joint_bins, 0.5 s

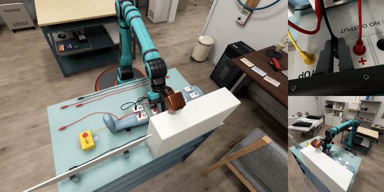R joints 26 0 98 5 52 -10, 703 -290 1007, 48 -15 -86, 31 95 0, 10. Base. Camera 900 -668 1651, -40 47 -79, 69 72 7

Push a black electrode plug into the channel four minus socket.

128 131 125 128 128 129 0 128 128 128
